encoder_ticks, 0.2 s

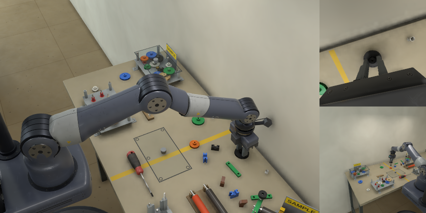R joints 14 77 31 2 66 -16, 725 -160 844, 11 0 -99, 2 -100 0, 25. Torso joints 534. Base. Camera 78 -800 1907, 31 65 -70, 90 -44 -1
2210,2927,2396,2071,2798,1868,25,534,0,0,2048

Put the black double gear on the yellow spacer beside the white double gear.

2210,2927,2396,2071,2798,1868,0,534,0,0,2048
